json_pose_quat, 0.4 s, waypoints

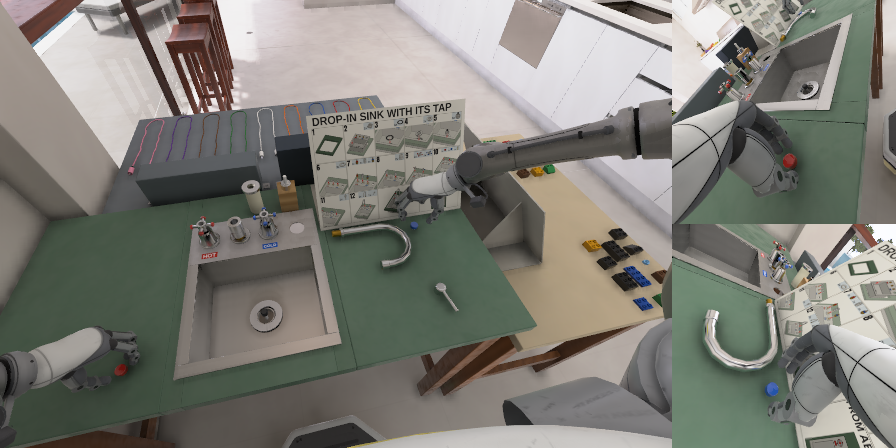R 596 -339 897, 0 -1 -100, 50 86 0, 51, tips 13 17 134, 25 84 135, 7 85 135, -11 43 71. L 366 368 876, 0 1 -100, -70 71 0, 33, tips 15 -26 134, 26 -75 135, 6 -76 135, -11 -44 71. Base. Head -12 50. Camera 129 -16 1496, 63 -13 -77, -21 -98 0
{"right": {"position": [0.596, -0.339, 0.897], "rotation": [0.002, 0.262, 0.965, -0.003], "gripper": 0.051, "thumb": [0.013, 0.017, 0.134], "index": [0.025, 0.084, 0.135], "middle": [0.007, 0.085, 0.135], "ring": [-0.011, 0.043, 0.071]}, "left": {"position": [0.366, 0.368, 0.876], "rotation": [0.001, -0.380, 0.925, 0.003], "gripper": 0.033, "thumb": [0.015, -0.026, 0.134], "index": [0.026, -0.075, 0.135], "middle": [0.006, -0.076, 0.135], "ring": [-0.011, -0.044, 0.071]}, "base": [0.000, 0.000, 0.000], "head": [-0.210, 0.872]}

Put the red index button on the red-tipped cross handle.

{"right": {"gripper": 0.052, "thumb": [0.014, 0.017, 0.134], "index": [0.025, 0.084, 0.136], "ring": [-0.011, 0.043, 0.070]}, "left": {"position": [0.366, 0.368, 0.870], "rotation": [0.000, -0.384, 0.923, -0.001], "gripper": 0.010, "thumb": [0.016, -0.037, 0.134], "index": [0.026, -0.064, 0.135], "middle": [0.006, -0.064, 0.135], "ring": [-0.011, -0.044, 0.070]}, "head": [-0.212, 0.870]}
